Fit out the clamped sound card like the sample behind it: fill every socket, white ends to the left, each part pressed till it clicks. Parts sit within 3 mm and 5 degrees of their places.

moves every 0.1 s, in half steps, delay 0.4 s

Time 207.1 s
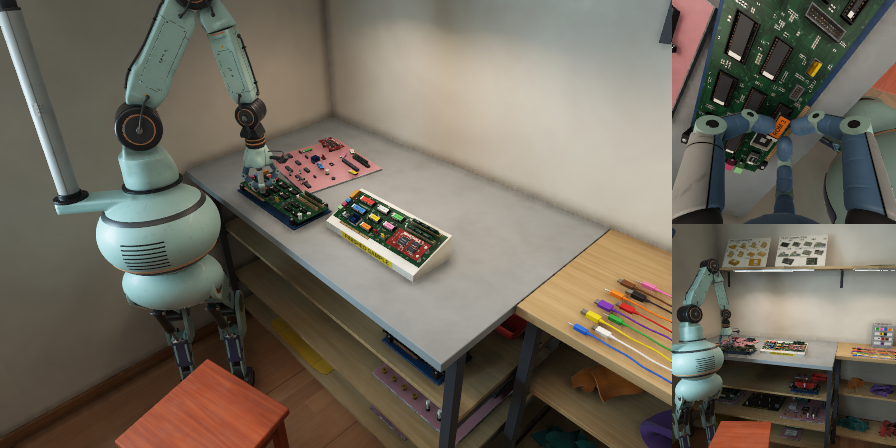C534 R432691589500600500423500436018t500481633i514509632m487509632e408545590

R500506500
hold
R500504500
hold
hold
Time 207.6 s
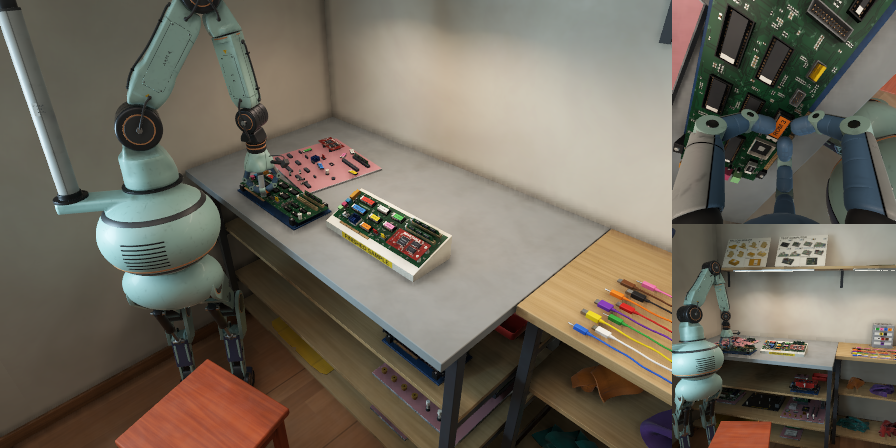C534 R433694588500600500423500436018t500481633i514509632m487509633e411547591

R500506500t500505498i496495498m504495496
R500510500t500510495i490492494m509491492
R500514500500500500500t500514492i486489488m514488487
R498516499t500513493i488488489
R498518499t500512495i493487491m509486490
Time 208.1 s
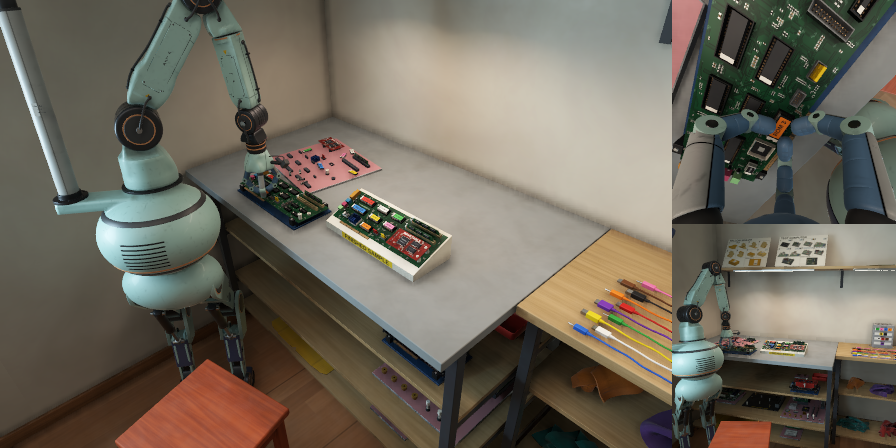C534 R433694589500600500423500436018t500481632i514509632m487509633e411547591

R498518499i491489491m510489491
hold
hold
R498510499t500509498i493493494m507493494
R498508499t500503499i498497498m502497498
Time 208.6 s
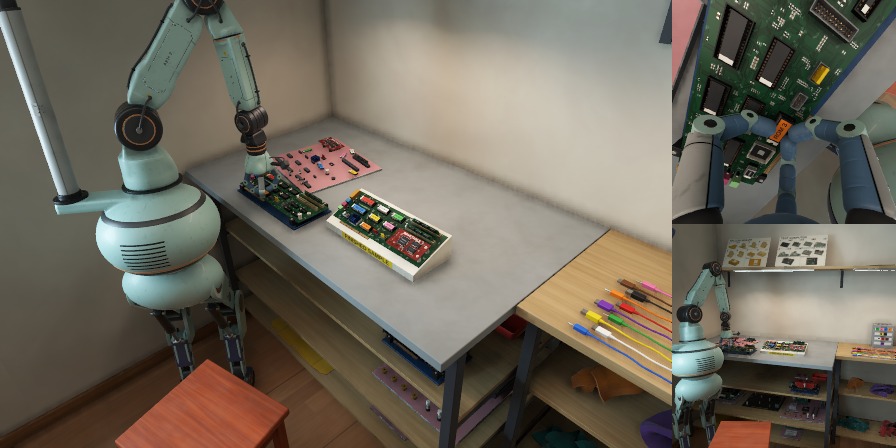C534 R433695589501600500423501436012t500482629i507510629m493510629e412548592

R498504499t500499500i501500500m499500500
R498498499t500496500i503502500m497501500
R498486499i503502500
R500472500t500498501i505502501m495502501
R500456500t500501502i507501502m493502502
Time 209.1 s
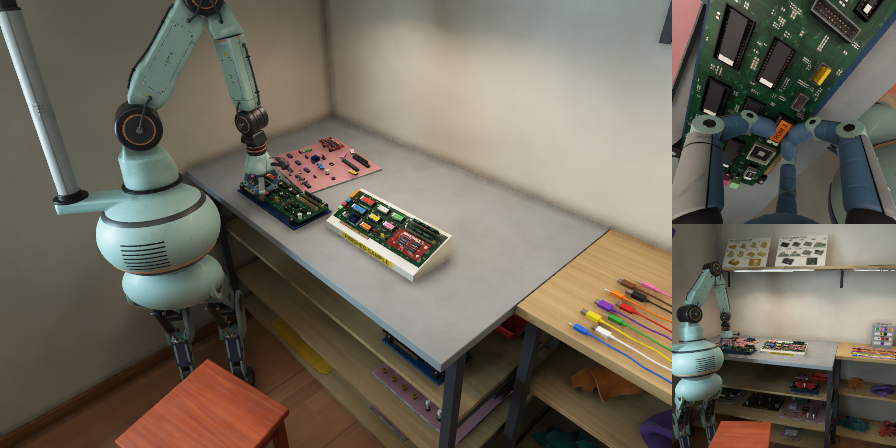C534 R433696589501600500423501436012t500482628i507510629m494510629e412548592

R503448502500498500500t500501503i507500503m492501503
R519460512500494500500t500500503i506500503m494500503
R539476522500490500500i504499502m496499502
R570490537500484500500t500499501
R592498551500478500500
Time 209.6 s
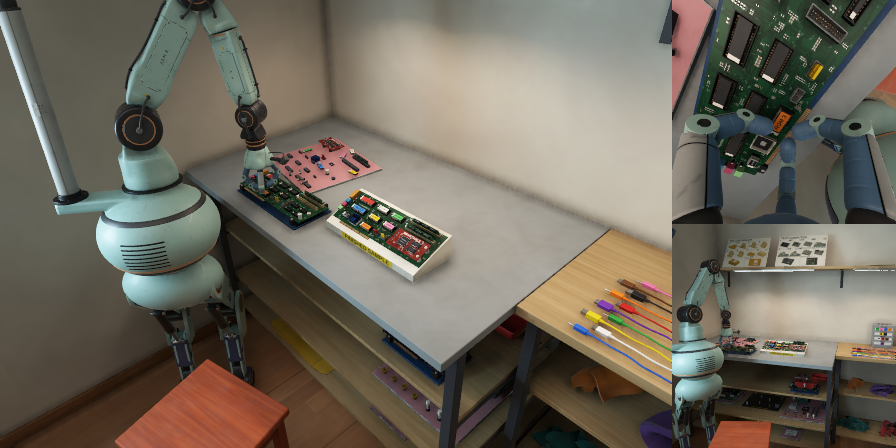C534 R433690589500600500423500436021t500479629i512512630m488512629e407544589

R606500559500474500500m499500500
R613500562500472500500
R617502565500470500500
R615502563501470498500
R613500562501472498500
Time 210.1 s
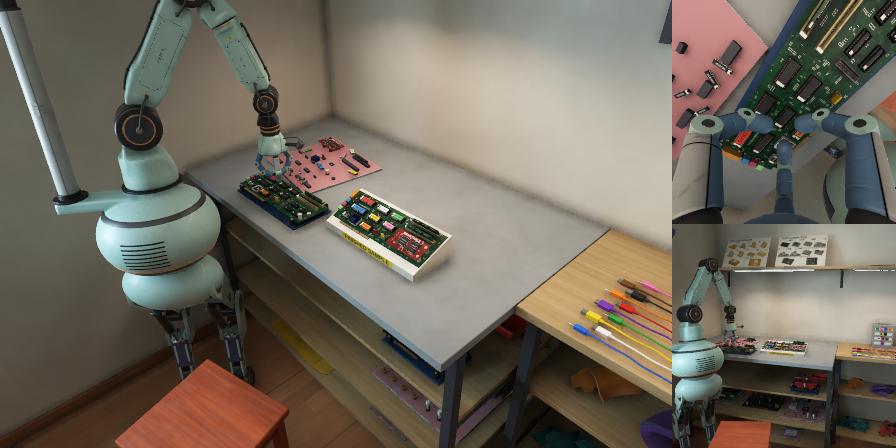C534 R447683596500600500431500427027t500478632i519511633m482511632e406544590

R610502560501472498500
R597504555501476498500
R578508543501482498500
R548508526501488498500
R523506512501494498500
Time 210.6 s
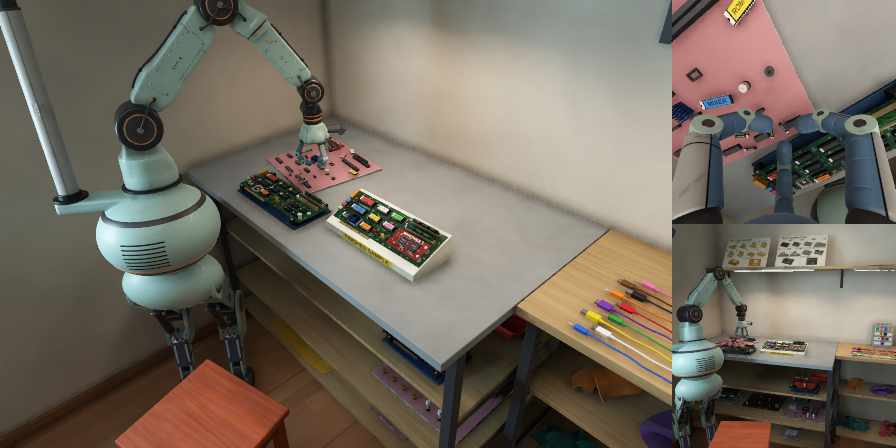C534 R478683613499600499453499411027t500478632i519511633m481511632e421557596

R508504506
hold
hold
hold
Rt500497505
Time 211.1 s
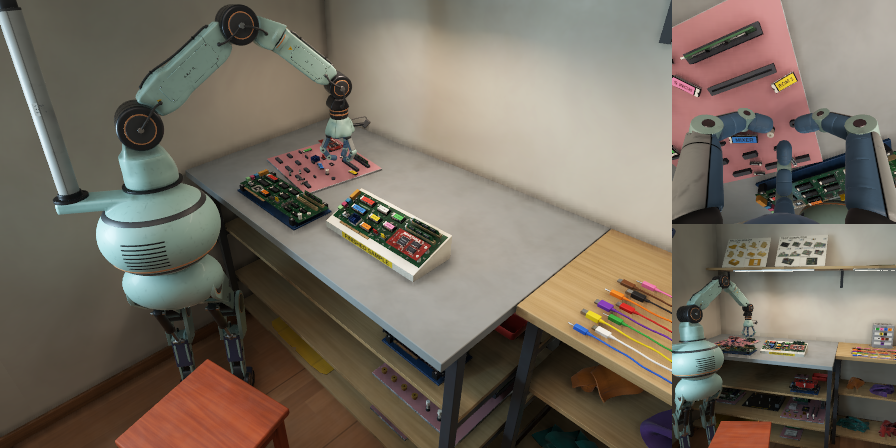C534 R495685623499600499468499405027t500478632i519511633m481511632e430570600

hold
Rt500497504
Rt500498502
Rt500499502
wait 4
R504510501503498500500
R509522502
R510532503
R510536503
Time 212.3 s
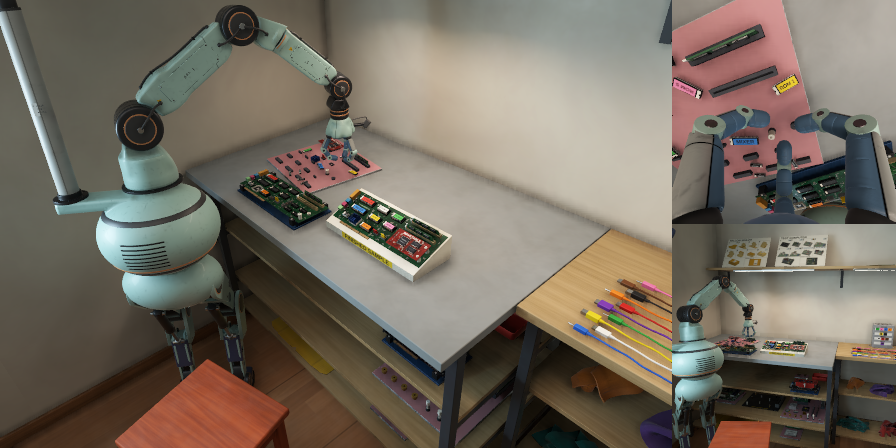C534 R495685623500600499468499405030t500474639i519511633m481511632e430570600

R509538502
R506536502
R503528502
R500518500
R500512500
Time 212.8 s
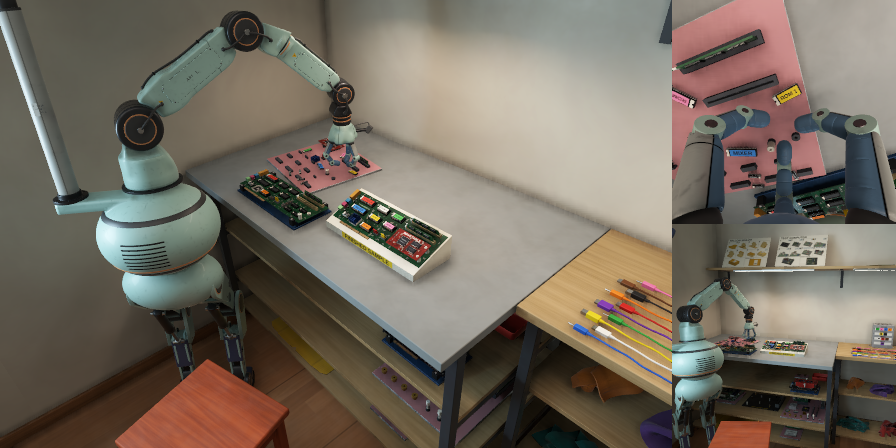C534 R497691624500600501468501405030t500474639i519511633m481511632e433575600

hold
R502502497
R506500492
R507500490
R509500492
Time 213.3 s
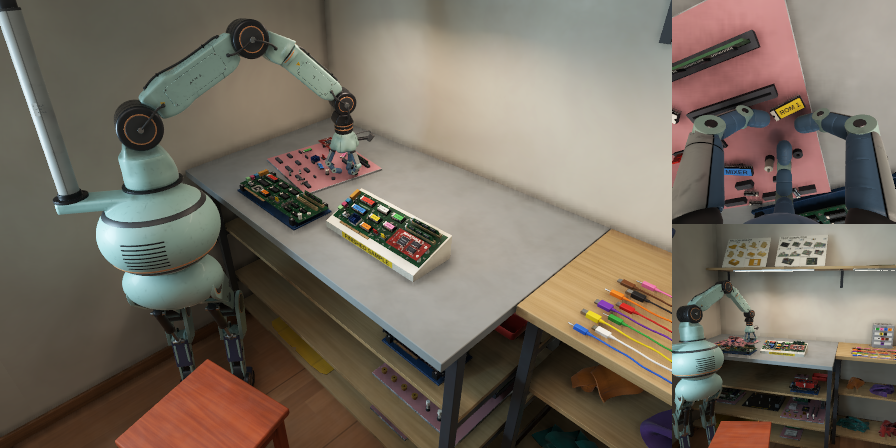C534 R498698624500600501468501405030t500474639i519511633m481511632e435579601

hold
hold
R499494502
R497488500
R497478500
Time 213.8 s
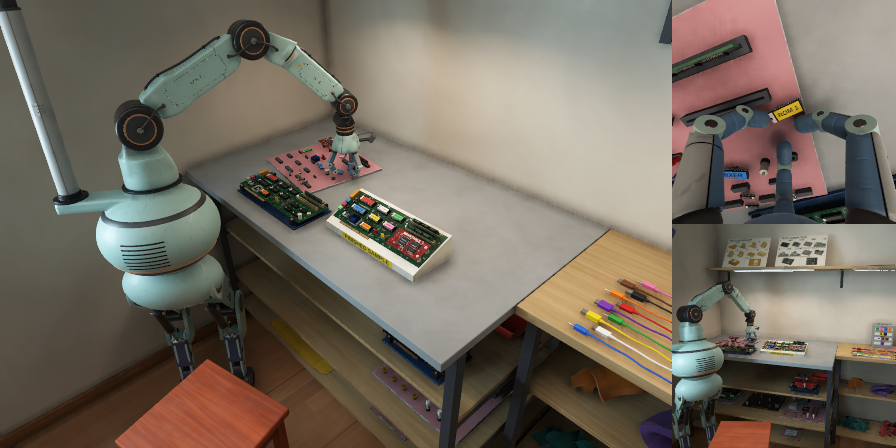C534 R500698622500600501468501405030t500474639i519511633m481511632e436580600

R500468500
R500456500500502500500
R502450501500512500500
R503460502499546502500
R506476502499574502500
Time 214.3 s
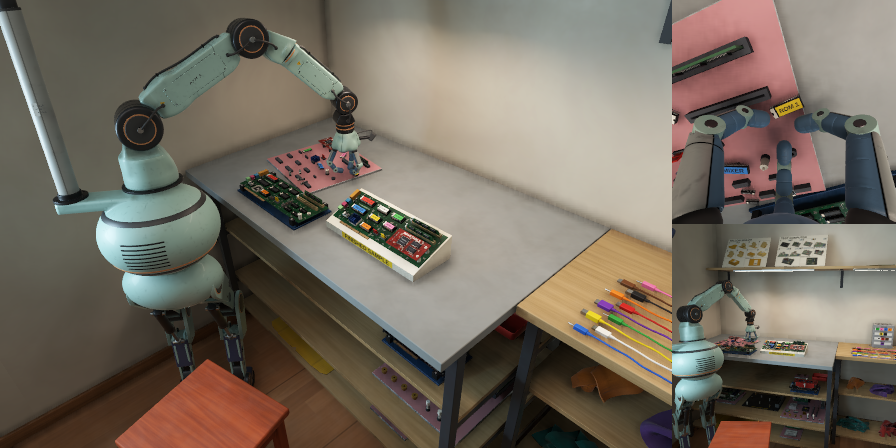C534 R499695622500600501468501405030t500474639i519511633m481511632e435578600

R508490503500570500500
R505498504500550500500
R502500501500528500500
R500500500500512500500
R500500500
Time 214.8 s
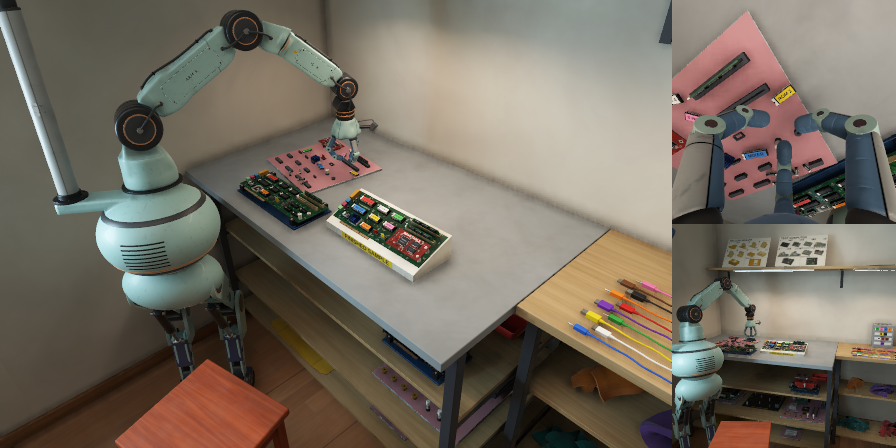C534 R500685623500600500440500420030t500474639i519511633m481511632e432573599

hold
hold
R504512498t500504493i501501500m499500500
R508524496498502499500
R512534497498504499500
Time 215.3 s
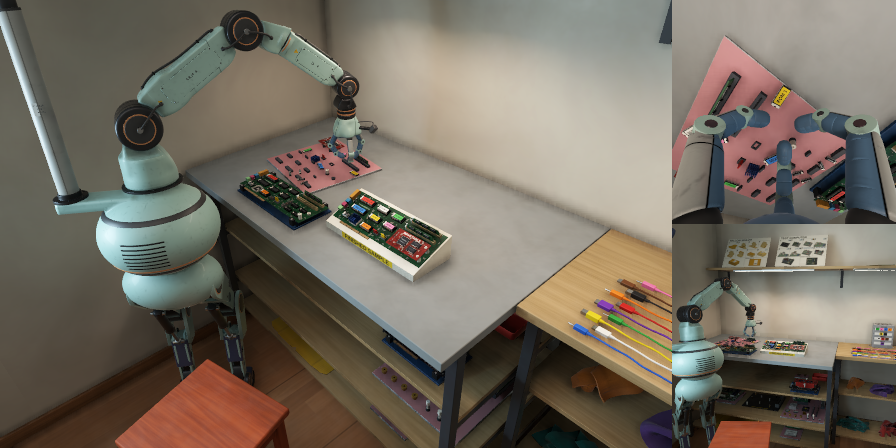C534 R501685623500600501422501437030t500474639i519511633m481511632e433573599

R512538497500504500500t500500499
R508542496
R507538498500502500500
R503528500
R500520500
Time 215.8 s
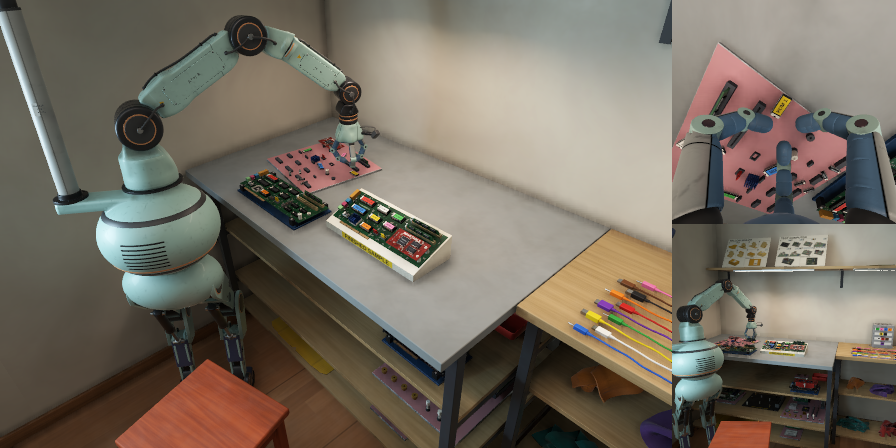C534 R503690622500600500421500439029t500478632i519511633m481511632e435577599

R500512500
R500508500
hold
hold
hold
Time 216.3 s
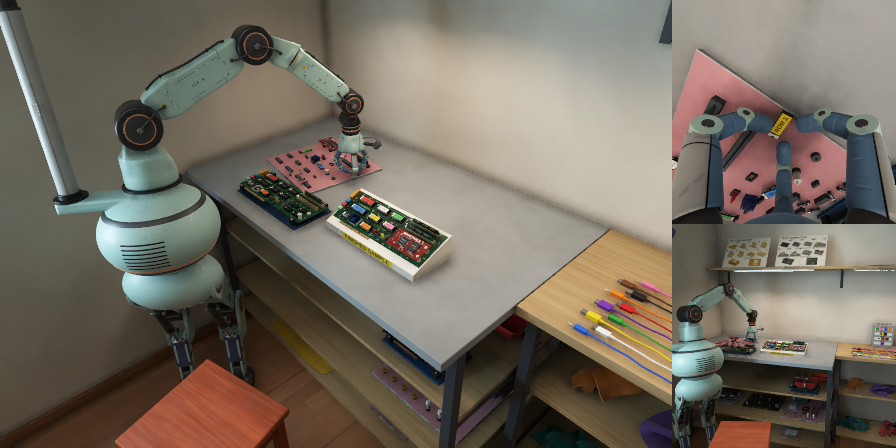C534 R504698622500600500420500440029t500477633i520511633m481511632e438583600

Rt500505500i496497500m504498500
hold
Rt500505500i496497500m504498500
Rt500499500i495498500m504498500
Ri500500499m504497500
Rm504497500
Rt500501499i498499499m500499499
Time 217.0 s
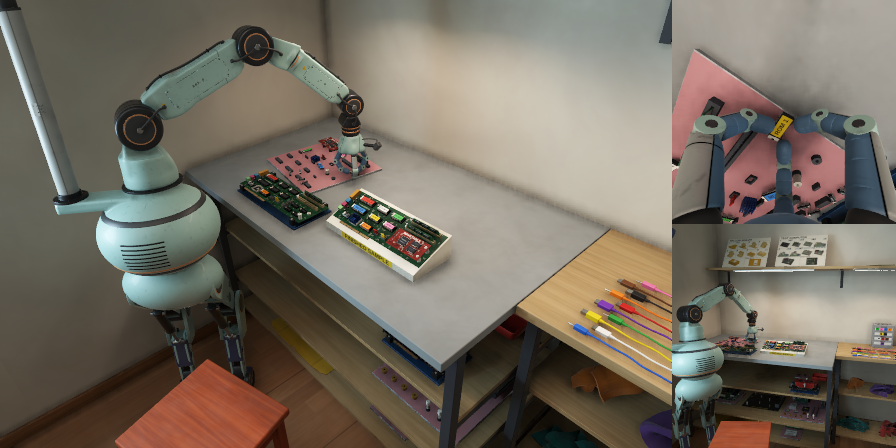C534 R504699622500600500420500440023t500481633i517510633m483510632e438584600

Rt500503499i496498499m501499498
hold
Ri498498499
hold
Ri500497499
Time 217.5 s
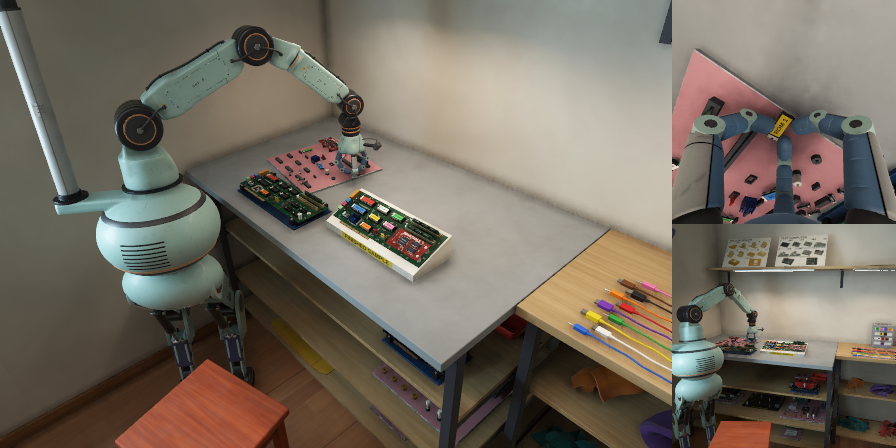C534 R504699622500600500420500440020t500480633i515509632m487508633e438584600

hold
R500492500
R500478500
R500458500i498499499
R498440499
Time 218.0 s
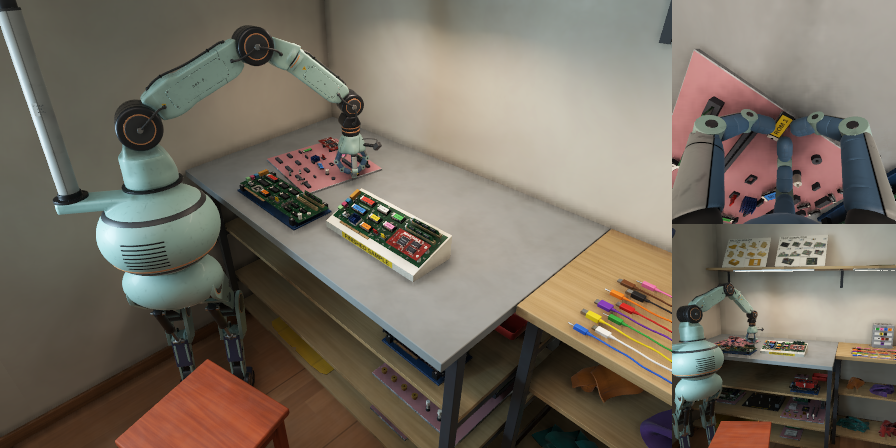C534 R504699622500600500420500440018t500481633i513509632m487509632e438584600

R486434495
R471436488
R444452478500498500500
R414472468
R391488459499498502500
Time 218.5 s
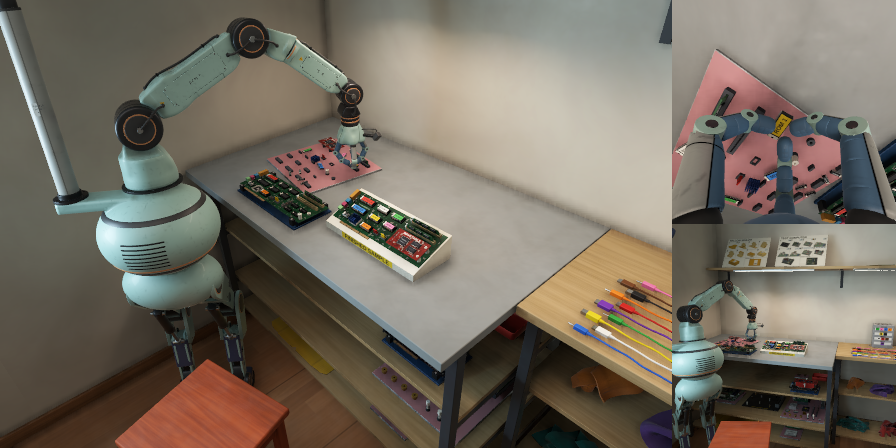C534 R503689622500600500420500440017t500481633i512508632m487508632e436578599

R379496455499496502500
R376500452
R376500452500498503500
R376500452500496503500
R379500455499496502500
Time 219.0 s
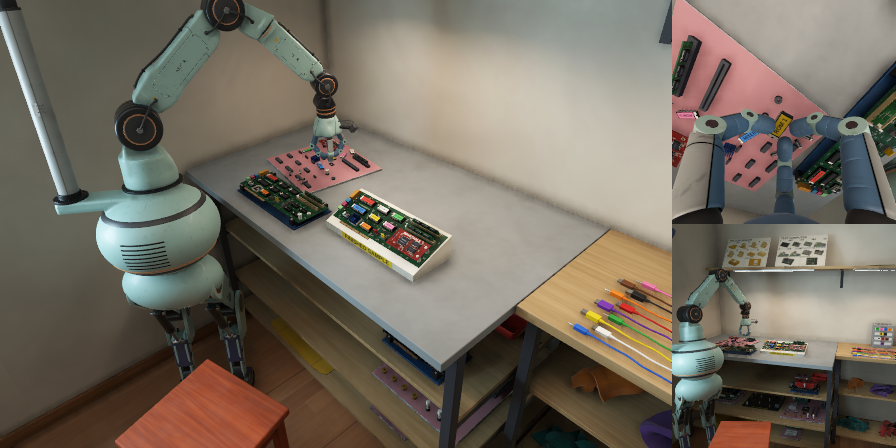C534 R482680614501600500421501438017t500481633i512508632m487508632e423559596

R390502457
R408504463499498502500
R435504474
R462504487
R484504495
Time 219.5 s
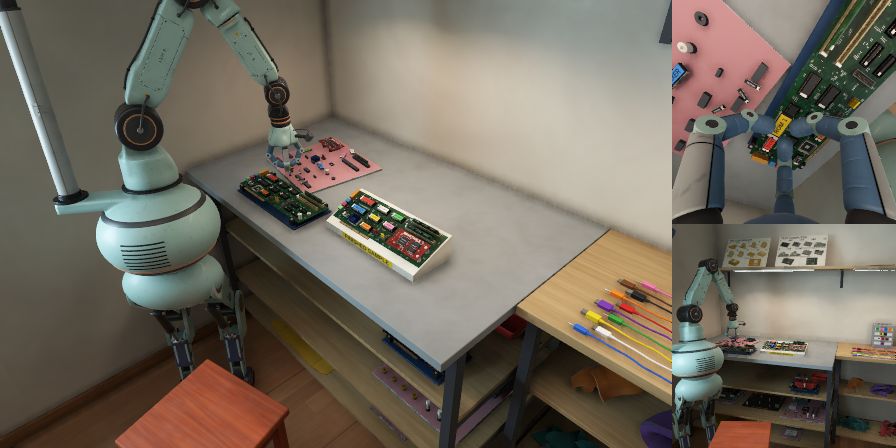C534 R449680601501600500423501436017t500481633i512508632m487508632e405544591

hold
hold
R500500500
hold
hold
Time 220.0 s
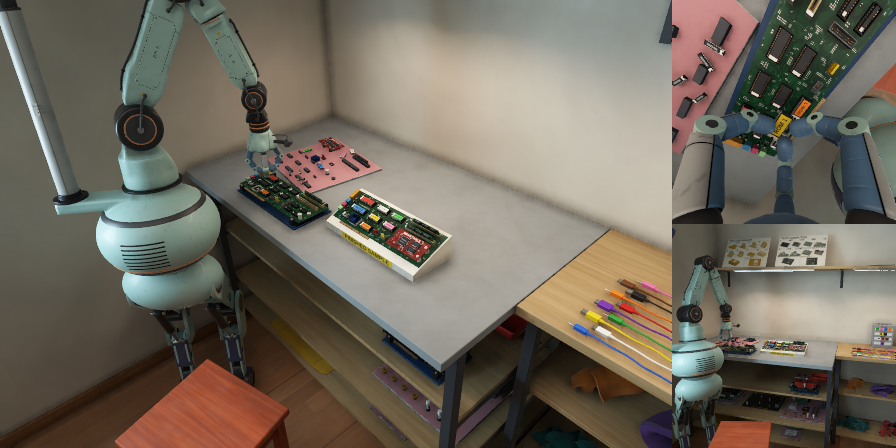C534 R436681596501600500424501435017t500481633i512508632m487508632e398539589

R504510498
R508522496
R512532497
R512538497500502500500
R510536497
R507532498
R504524498
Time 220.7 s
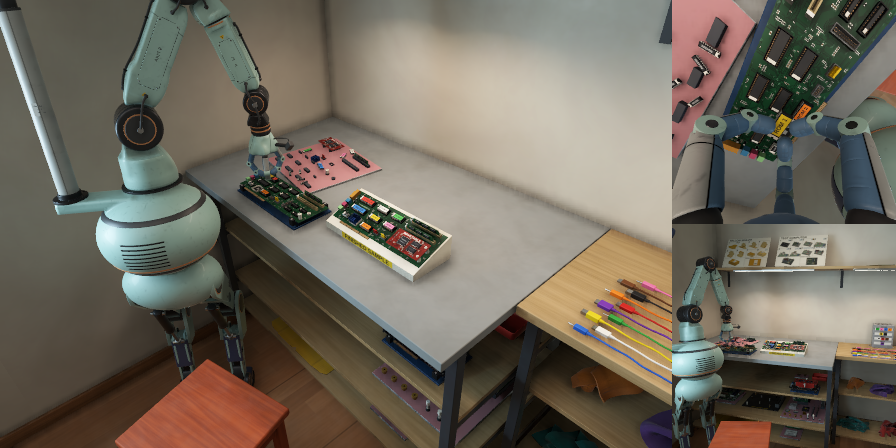C534 R437684595500600500424500435017t500481633i512508632m487508632e401541590

R500516500
R500510500
R500506500
R500506500
R500506500
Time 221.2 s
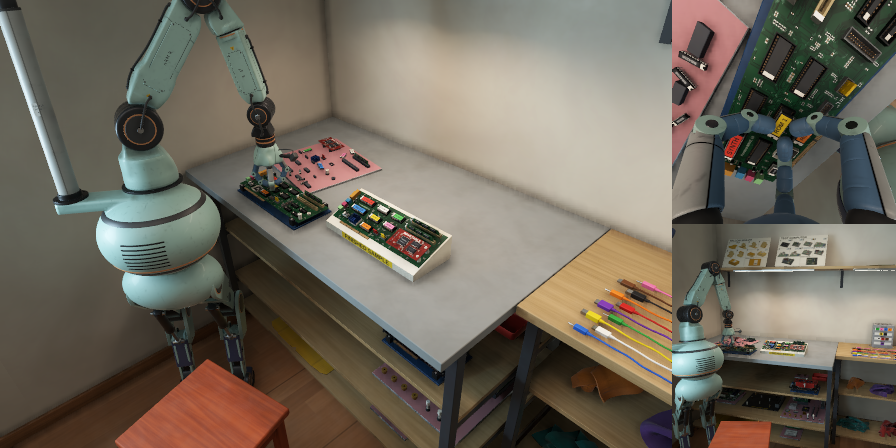C534 R439693595500600500423500436017t500481633i512508632m487508632e410547593

hold
R500504500
Ri499497499m501497499
hold
Rt500503499i498496498m503496498
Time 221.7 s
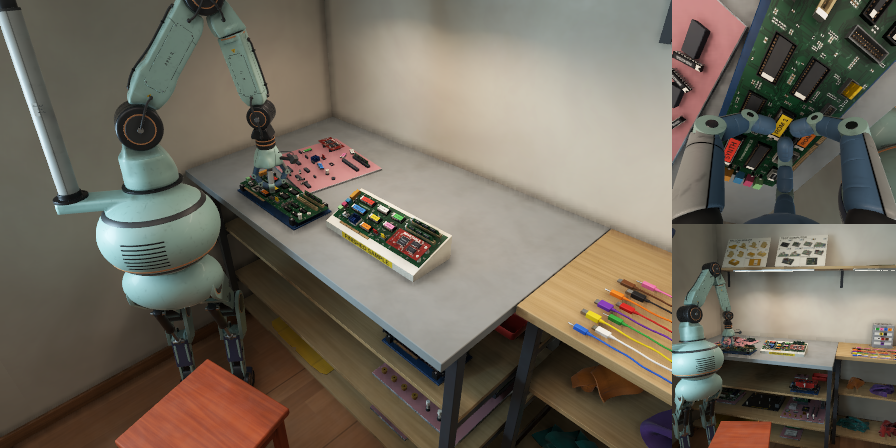C534 R439694595500600500423500436017t500481632i512509632m487509632e411549594

R500506500t500507497i492493495m508493495
R500510500t500511494i487490489m513490490
R500514500t500513493i486488487m514489488
R500516500i490488490m510488490
R498518499i493487492m508487491
R498518499i491488490m510489490
R498518499
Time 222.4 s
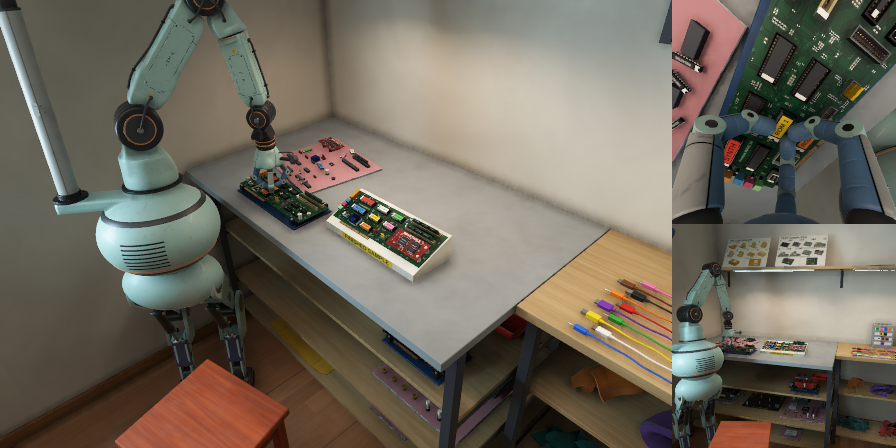C534 R439695595501600500423501436012t500482631i507510630m492509630e412549594

hold
hold
R498514499t500507498i495494496m505494496
R498508499t500500501i499500500m501500500
R498504499t500498500i502501500m498501500
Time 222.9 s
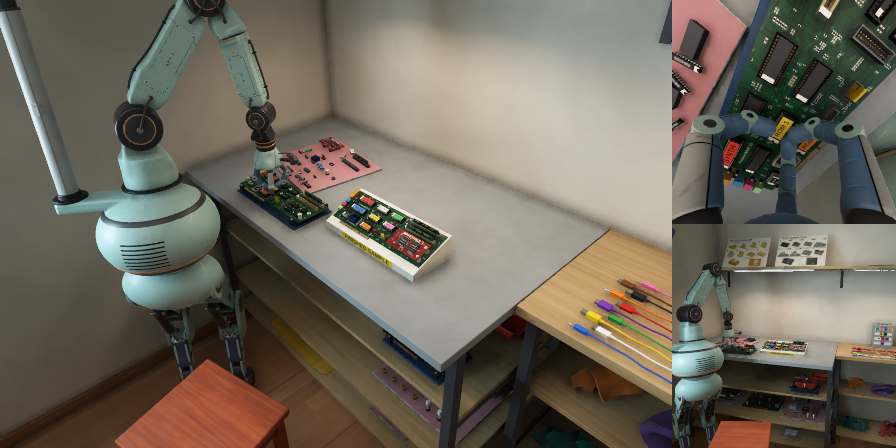C534 R439695595501600501423501436012t500482629i506510629m493510629e413550594

R498498499t500496500i504502500m496502500
R498486499t500495501
R500472500t500498501i507503501m493503501
R500456500t500500502i508501502m492501502
R502450504500496500500t500501502i508500503m493500502
R515460516500484500500t500500502m495499502
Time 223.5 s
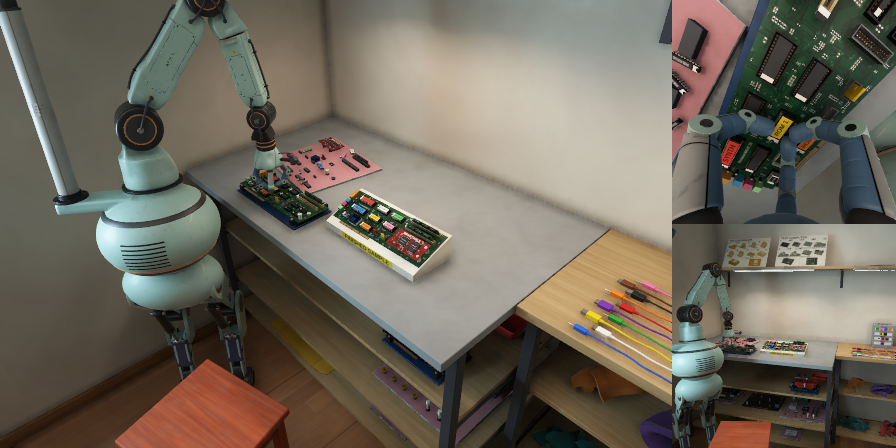C534 R439695595500600500423500436017t500479629i508511629m491511629e412549594

R532476531500468500500
R554490551500444500500i502499501
R573498569500422503500
R583502582500410503500
R589502589500404500500
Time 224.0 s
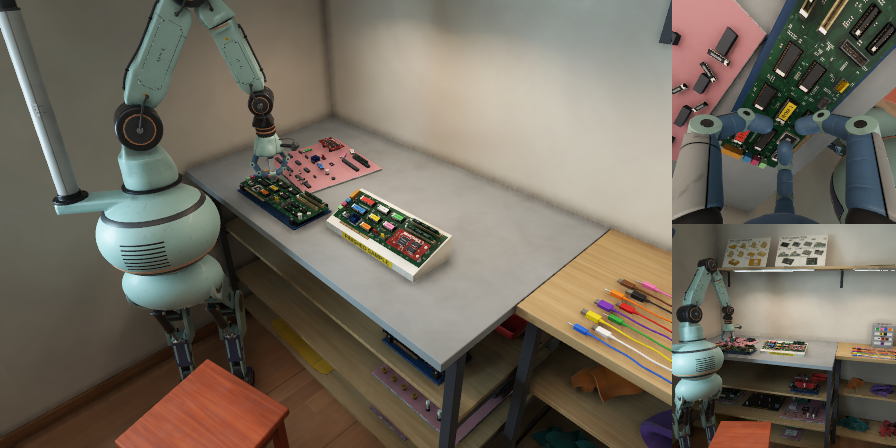C534 R441684597501600500429501430027t500478632i518512632m482512632e404543591

R589500589501404498500
R590500590503404500500
R590502587503404500500
R590502590503402500500
R592500591503402500500
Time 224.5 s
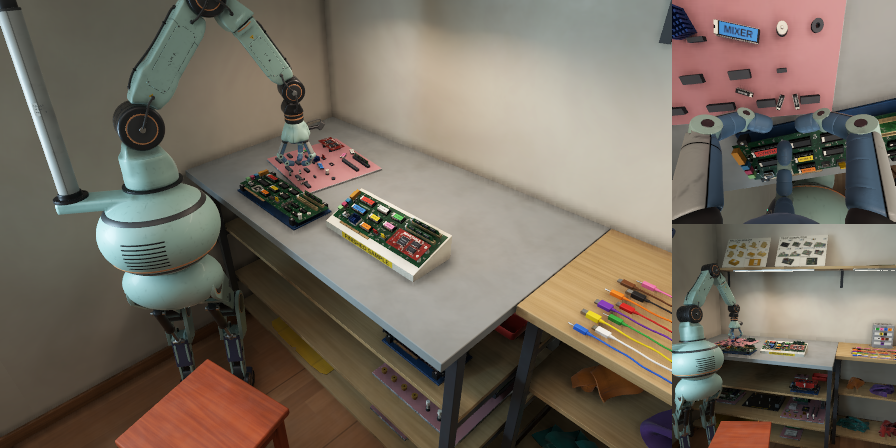C534 R462683618499600499500499400028t500478632i519511632m481511632e411551598

R593500589503402500500
R591502588503404500500
R588504586501406498500
R575506573501420498500
R559506559503438500500
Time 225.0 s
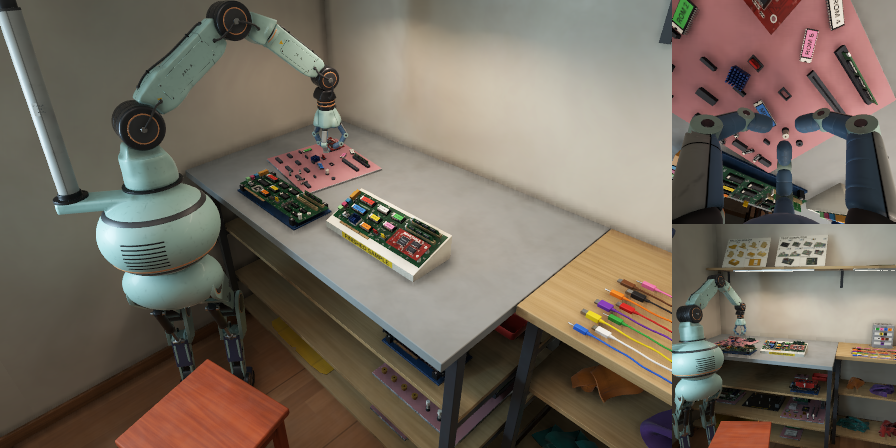C534 R487683642499600500579501439028t500478632i519511632m481511632e423568608

R540504540504460498500
R522504521502480497500
R510500510501492498500
hold
hold
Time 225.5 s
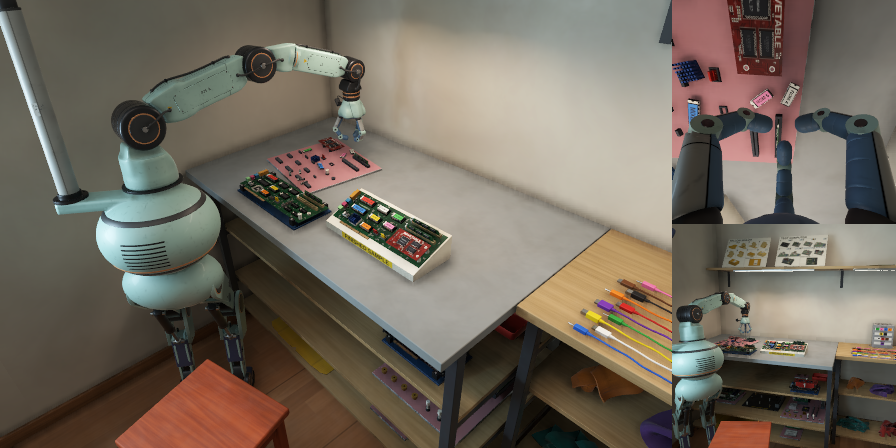C534 R506684661499600499600501509028t500478632i519511632m481511632e435600615

R503500500501500498500
hold
R500500500
hold
hold
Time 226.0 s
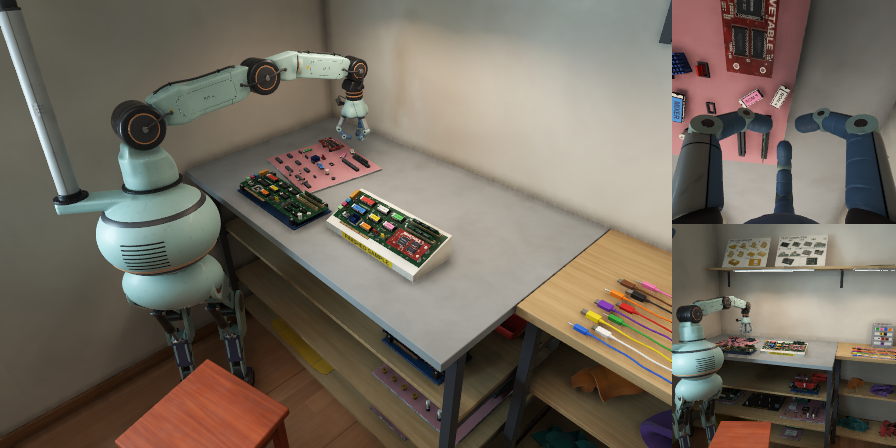C534 R508685663500600500599500514028t500478632i519511632m481511632e437609615

R496510502
R494522505499498502500
R491532508
R491540508
R491540508
